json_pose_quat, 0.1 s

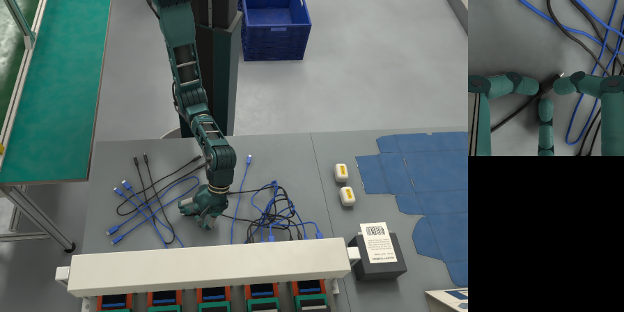R 441 192 6, 23 -48 -85, -60 -75 26, 21, tips 0 -19 136, 16 9 136, -16 9 136. Base. Camera 838 427 1086, -50 -15 -85, -35 94 4
{"arm": {"position": [0.441, 0.192, 0.006], "rotation": [0.202, 0.918, -0.287, 0.186], "gripper": 0.021, "thumb": [0.000, -0.019, 0.136], "index": [0.016, 0.009, 0.136], "middle": [-0.016, 0.009, 0.136]}, "base": [0.000, 0.000, 0.000]}

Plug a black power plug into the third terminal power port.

{"arm": {"position": [0.442, 0.192, 0.002], "thumb": [0.000, -0.019, 0.137], "index": [0.017, 0.009, 0.137], "middle": [-0.017, 0.009, 0.136]}}
